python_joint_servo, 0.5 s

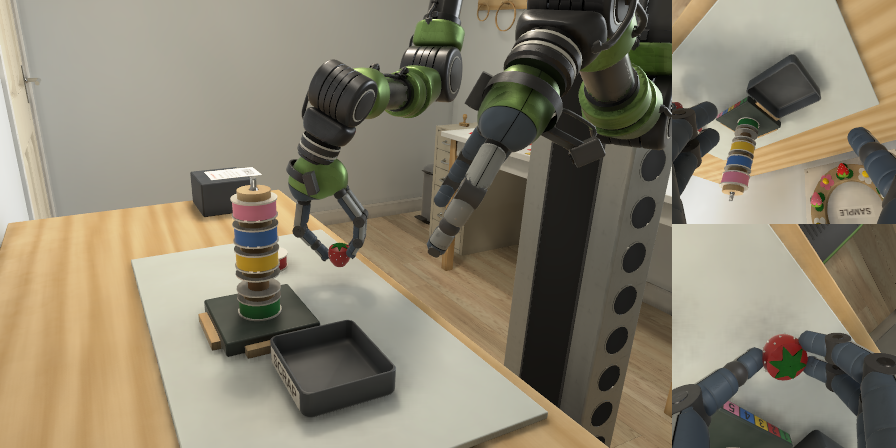R joints -35 16 80 -23 -88 -109, 481 55 66, -23 16 -96, -77 57 28, 27, tips 0 -23 145, 12 20 146, -12 21 146. L joints 26 -3 123 3 -74 -147, 502 354 215, 33 -29 -90, 66 75 0, 103, tips 0 61 146, 12 -59 147, -12 -59 147. Torso joints 751. Base. Camera 808 758 388, -39 -85 -34, -91 42 0
right.servo_j([-0.617, 0.277, 1.399, -0.397, -1.540, -1.906])
right.gripper.move(0.027)
right.move_thumb(0.000, -0.023, 0.145)
right.move_index(0.012, 0.020, 0.146)
right.move_middle(-0.012, 0.021, 0.146)
left.servo_j([0.446, -0.055, 2.155, 0.059, -1.289, -2.568])
left.gripper.move(0.103)
left.move_thumb(0.000, 0.061, 0.146)
left.move_index(0.012, -0.059, 0.147)
left.move_middle(-0.012, -0.059, 0.147)
torso.move(0.751)
base.move(0.000, 0.000, 0.000)

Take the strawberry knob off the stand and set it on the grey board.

right.servo_j([-0.616, 0.275, 1.360, -0.398, -1.506, -1.889])
right.gripper.move(0.012)
right.move_thumb(0.000, -0.015, 0.143)
right.move_index(0.012, 0.014, 0.144)
right.move_middle(-0.012, 0.014, 0.144)
left.servo_j([0.445, -0.056, 2.152, 0.059, -1.286, -2.568])
left.gripper.move(0.104)
left.move_thumb(0.000, 0.061, 0.145)
left.move_index(0.012, -0.060, 0.146)
left.move_middle(-0.012, -0.060, 0.146)
